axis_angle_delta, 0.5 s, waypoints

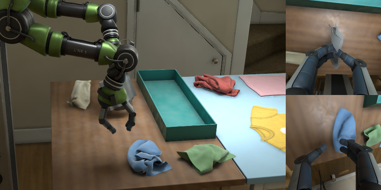R 314 -272 123, 25 0 -97, 97 0 25, 32, tips 0 -25 145, 12 24 147, -12 24 147. L 343 80 165, 12 -2 -99, -2 -100 2, 0, tips 0 12 144, 12 -3 146, -12 -4 146. Base. Camera 127 -1543 788, 18 90 -39, 98 -18 4

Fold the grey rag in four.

right position: 0.0 0.0 0.0; gripper: 3.2; thumb: 0.0 0.0 0.0; index: 0.0 0.1 0.0; middle: 0.0 0.0 0.0
left position: 3.2 6.6 0.3; rotation: -0.56 -0.83 -0.03 2.4; thumb: 0.0 -1.0 -0.5; index: 0.0 0.9 -0.4; middle: 0.0 0.8 -0.3
base: 0.0 0.0 0.0
